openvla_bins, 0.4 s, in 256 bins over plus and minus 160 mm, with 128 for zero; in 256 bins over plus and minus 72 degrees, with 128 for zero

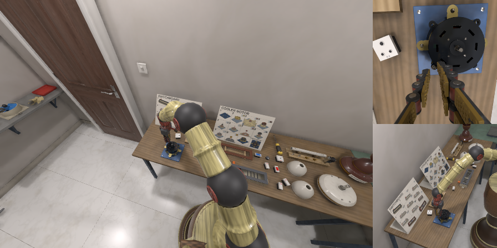R -146 129 1013, -1 65 76, -28 73 -63, 17. Base. Camera 958, 0 -64 -77

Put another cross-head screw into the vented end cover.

154 116 120 128 128 128 40 128 128 128
